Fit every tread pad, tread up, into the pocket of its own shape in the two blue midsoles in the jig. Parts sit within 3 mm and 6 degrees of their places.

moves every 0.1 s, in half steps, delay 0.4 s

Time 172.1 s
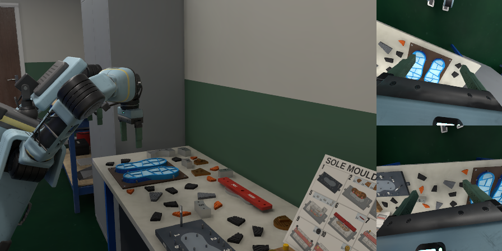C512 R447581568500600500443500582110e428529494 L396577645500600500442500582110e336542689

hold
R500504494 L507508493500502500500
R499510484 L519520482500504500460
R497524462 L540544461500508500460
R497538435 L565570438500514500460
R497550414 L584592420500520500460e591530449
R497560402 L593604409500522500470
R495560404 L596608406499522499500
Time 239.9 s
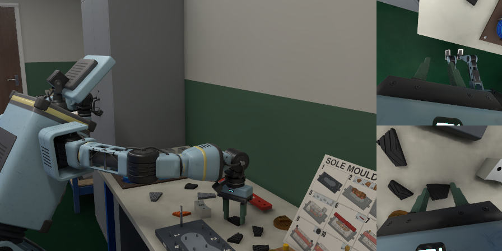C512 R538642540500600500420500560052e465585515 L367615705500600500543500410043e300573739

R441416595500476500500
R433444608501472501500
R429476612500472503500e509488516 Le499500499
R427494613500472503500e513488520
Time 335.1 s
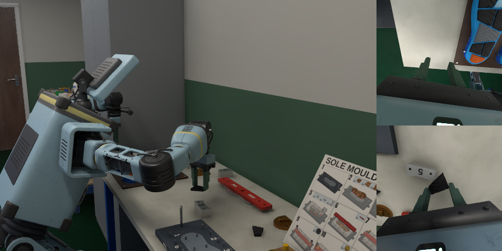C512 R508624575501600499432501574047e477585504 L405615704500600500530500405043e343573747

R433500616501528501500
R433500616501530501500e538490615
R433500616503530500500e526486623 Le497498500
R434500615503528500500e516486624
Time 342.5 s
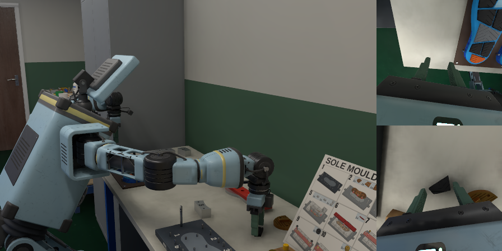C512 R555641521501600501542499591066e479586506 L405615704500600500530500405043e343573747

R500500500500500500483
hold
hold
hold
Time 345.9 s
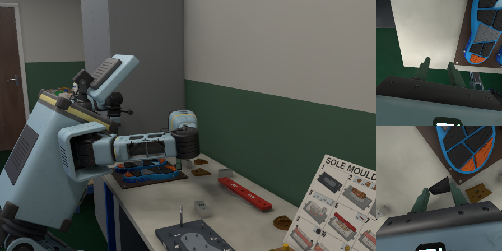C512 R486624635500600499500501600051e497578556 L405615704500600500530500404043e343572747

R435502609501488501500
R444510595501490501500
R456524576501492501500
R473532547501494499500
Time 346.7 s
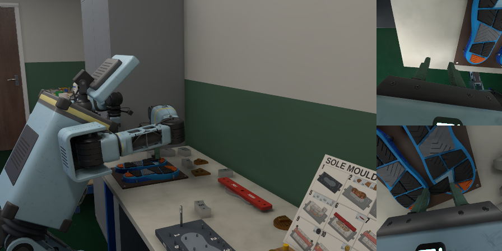C512 R459629680500600499483501599051e483579606 L405615704500600500530500405043e343573747

hold
R500504503
R500510503
R500512503
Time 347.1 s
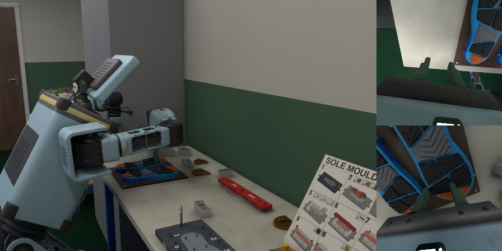C512 R459631680500600500483500598051e482581607 L405615704500600500530500404043e343573747

R500508500
R500506500
R501506499
hold
R500500500500500500510
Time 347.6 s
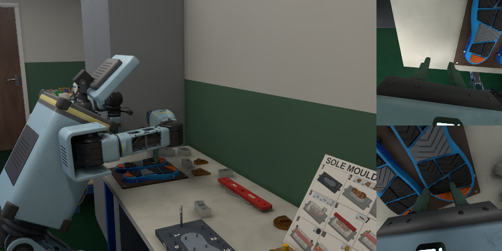C512 R459633681500600500483500598051e482582607 L405615704500600500530500405043e343573747

R500500500500500500507
hold
hold
hold
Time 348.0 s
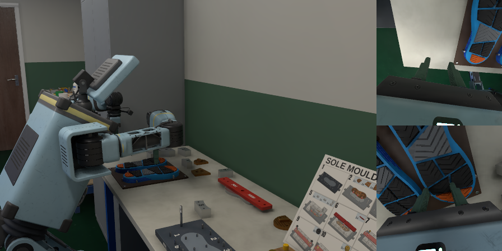C512 R459634681500600500483500598051e482582607 L405615704500600500530500405043e343573747

hold
hold
hold
R499484499 L500500500500500500540
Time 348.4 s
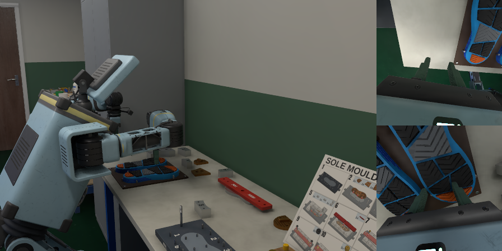C512 R459634681500600500483500598060e482582607 L405615704500600500530500405043e343573747

R500470494500500500540e502476496 L500500500500500500540
R501466475500500500540 L500500500500500500540
R501470448500500500540 L500500500500500500540
R501468415501500501537 L500500500500500500536
R502464392
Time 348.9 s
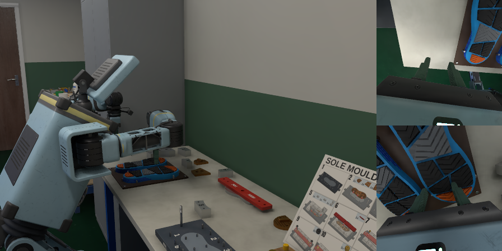C512 R459632680500600500483500598058e482580607 L405615704500600500530500405052e343573747

R502462378e540478398
R500460373
R500458373
R502462373
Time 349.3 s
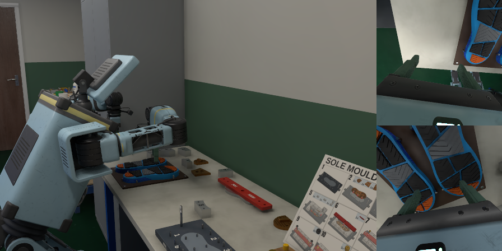C512 R459625667500600501482499598109e490577592 L405615704500600500530500405108e343573747

R502464381
R500468397
R500476426
R500486456 L500500500
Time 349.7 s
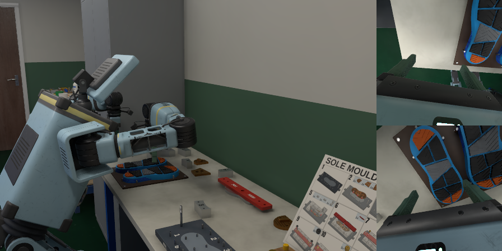C512 R460616639500600501482499598110e496573568 L405615704500600500530500405109e343573747

R501494480497500500500
R500498494
hold
hold
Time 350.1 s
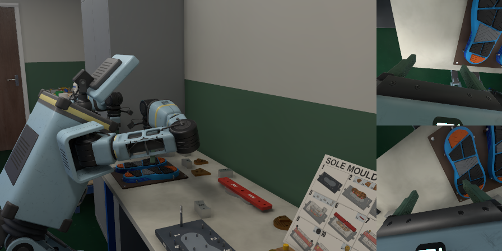C512 R460611621500600501482499598110e497572554 L405615704500600500530500404109e343573747

hold
hold
hold
hold
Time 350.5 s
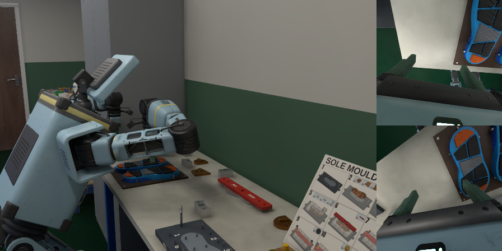C512 R460610618500600500482500598110e496571552 L405615704500600500530500404109e343573747

hold
hold
hold
hold
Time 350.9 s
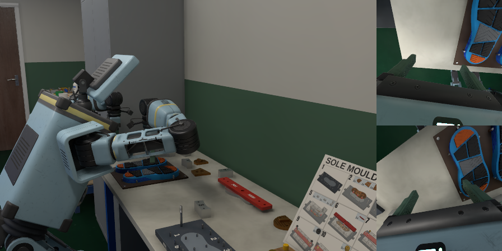C512 R460610618500600500482500598110e496571552 L405615704500600500530500404109e343573747

hold
hold
hold
hold
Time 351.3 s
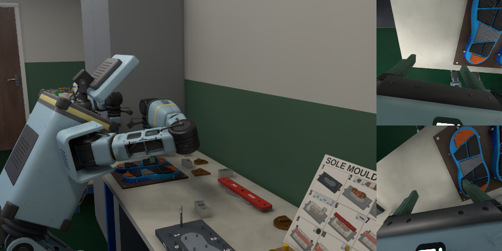C512 R460610618500600500482500598110e496571552 L405615704500600500530500404109e343573747

done
